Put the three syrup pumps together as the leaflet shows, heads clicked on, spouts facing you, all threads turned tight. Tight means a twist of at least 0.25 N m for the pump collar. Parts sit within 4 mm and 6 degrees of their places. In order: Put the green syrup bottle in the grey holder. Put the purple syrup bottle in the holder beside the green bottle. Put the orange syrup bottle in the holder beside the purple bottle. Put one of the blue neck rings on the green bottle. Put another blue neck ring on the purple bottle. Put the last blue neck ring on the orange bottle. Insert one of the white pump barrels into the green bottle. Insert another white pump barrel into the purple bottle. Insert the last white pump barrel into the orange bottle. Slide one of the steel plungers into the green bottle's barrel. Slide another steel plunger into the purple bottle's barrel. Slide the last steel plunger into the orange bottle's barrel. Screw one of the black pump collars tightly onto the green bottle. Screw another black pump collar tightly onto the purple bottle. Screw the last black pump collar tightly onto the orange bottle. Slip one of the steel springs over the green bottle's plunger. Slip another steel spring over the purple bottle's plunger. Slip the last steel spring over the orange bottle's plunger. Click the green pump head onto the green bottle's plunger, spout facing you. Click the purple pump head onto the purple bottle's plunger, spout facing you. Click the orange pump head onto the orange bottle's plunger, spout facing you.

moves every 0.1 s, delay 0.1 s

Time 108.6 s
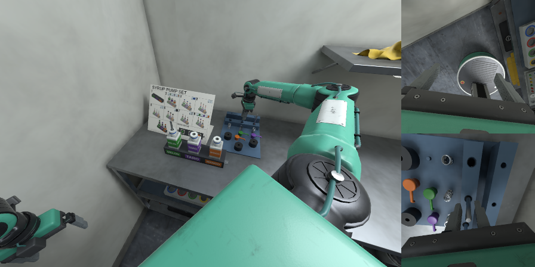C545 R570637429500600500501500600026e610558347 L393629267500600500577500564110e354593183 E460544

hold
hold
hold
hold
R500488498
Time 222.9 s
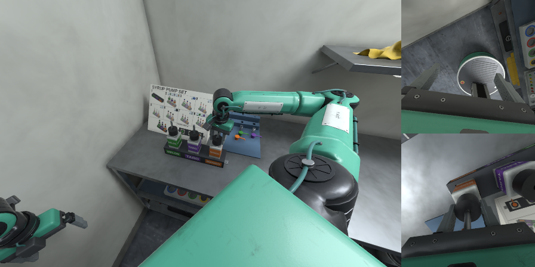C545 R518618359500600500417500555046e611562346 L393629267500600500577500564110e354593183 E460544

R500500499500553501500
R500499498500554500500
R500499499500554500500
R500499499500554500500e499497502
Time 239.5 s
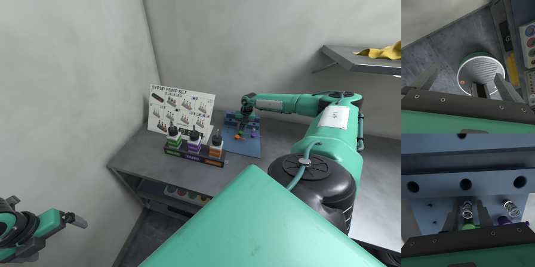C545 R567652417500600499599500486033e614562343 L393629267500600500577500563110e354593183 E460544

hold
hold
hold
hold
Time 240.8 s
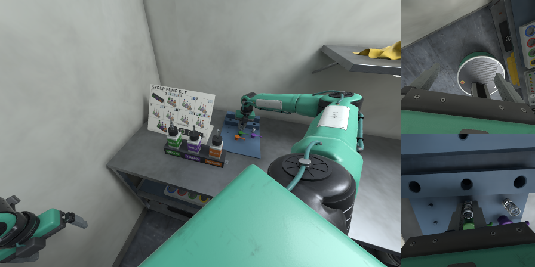C545 R566651417500600499599500486018e614562343 L393629267500600500577500564110e354593183 E460544

R495477495
R484465488
R473458480
R464456473
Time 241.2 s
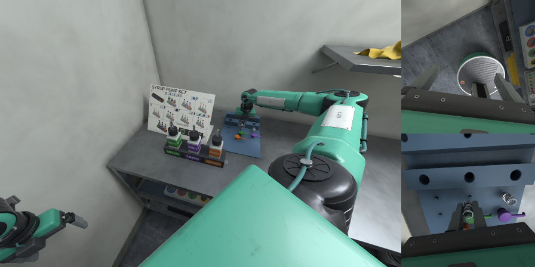C545 R563643415500600499599500486018e615560342 L393629267500600500577500564110e354593183 E460544

R459456470
R457458469
R456459469
R455460469
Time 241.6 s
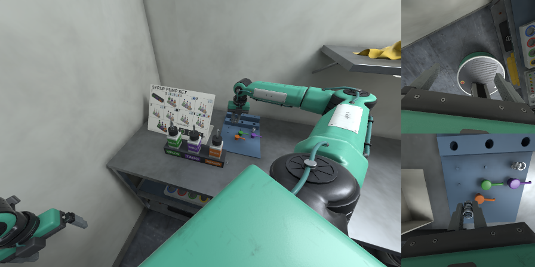C545 R547625403500600500599500486018e616558341 L393629267500600500577500564110e354593183 E460544

R454460468500500500500e484500516 Le500500501
R454462467
R454463467500501500500
R453466466
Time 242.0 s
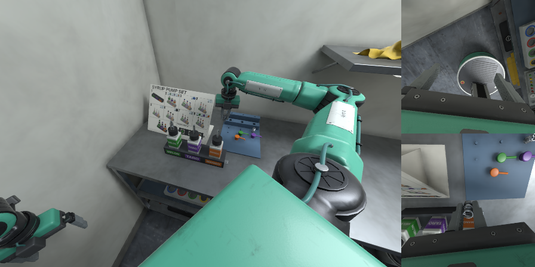C545 R528608391500600501599500486018e611558346 L393629267500600500577500564110e354593183 E460544

R452467466
R451469465500500500500
R451473465e457495527
R454479467e456493524
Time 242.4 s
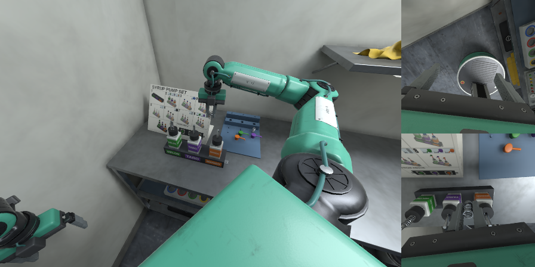C545 R508595377501600501599499485018e597559357 L393629267500600500577500564110e354593183 E460544

R461488472
R475500481
R488509490
R497508496
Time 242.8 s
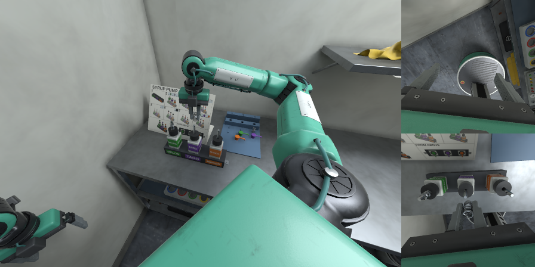C545 R492590365501600501599499485018e582557365 L393629267500600500577500563110e355593183 E460544

hold
hold
hold
hold
hold
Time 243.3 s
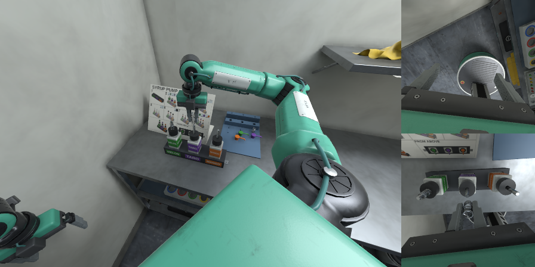C545 R490592364501600501599500485018e581558365 L393629267500600500577500564110e355593183 E460544

R501500500
hold
R501500499
hold
R501499499
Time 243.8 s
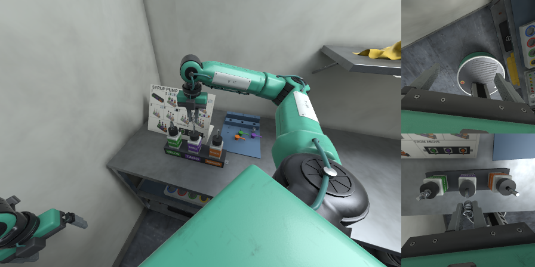C545 R491592365501600501599500485018e582558365 L393629267500600500577500564110e355593183 E460544

hold
R501502501
R501507504
R501510505
R500511504501500500500
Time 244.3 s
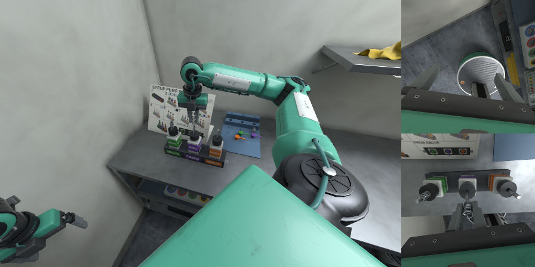C545 R491594366501600501599500485018e582559365 L393629267500600500577500564110e355593183 E460544

R500512501
R500514499
R500519499
R500524499
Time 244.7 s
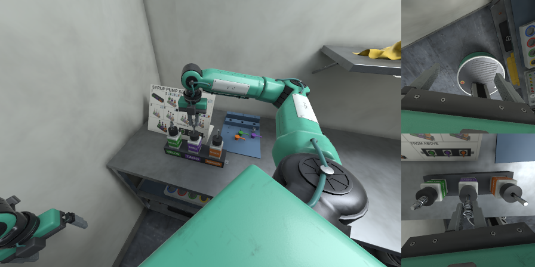C545 R491600367501600501599500485018e583561364 L393629267500600500577500564110e355593183 E460544

R501524499
R501518499
R500511499
hold
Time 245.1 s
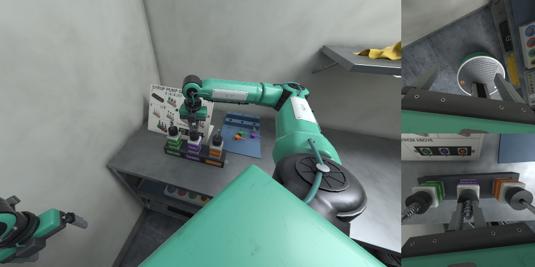C545 R491610367501600501599500485018e584564364 L393629267500600500577500564110e355593183 E460544

hold
hold
R501499499500500500515
hold
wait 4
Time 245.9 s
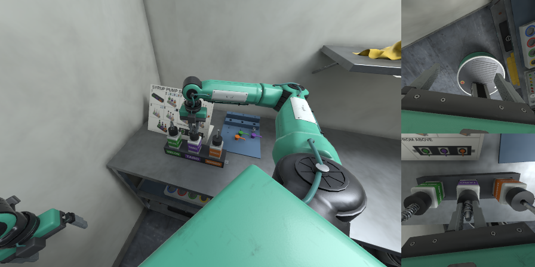C545 R491610367501600501599500485018e584564364 L393629267500600500577500564110e355593183 E460544

hold
hold
R500493499
R500483499
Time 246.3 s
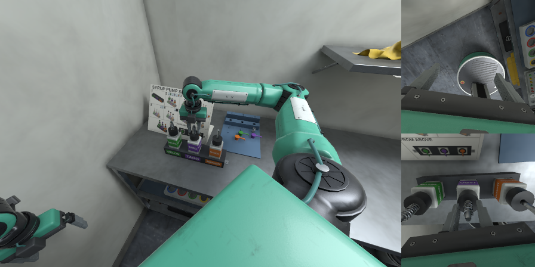C545 R491610367501600501599500485033e584564364 L393629267500600500577500564110e355593183 E460544

R500475499
R501471499
R507473502e501488500
R516480507
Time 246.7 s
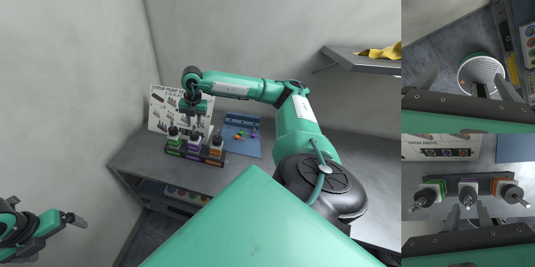C545 R491600367501600501599500485033e583562364 L393629267500600500577500564110e355593183 E460544

R531488515
R545495522
R553504525
R555512526
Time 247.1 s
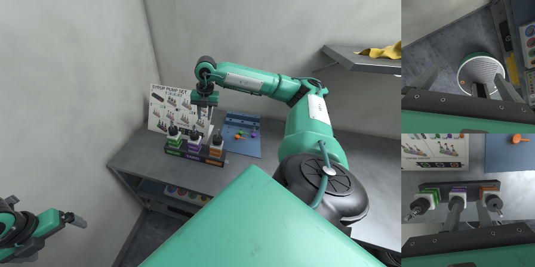C545 R505595375501600501599500485033e593558359 L393628267500600501577500563110e355593183 E460544

R553518525
R552523524
R551526522
R551527521500500500500
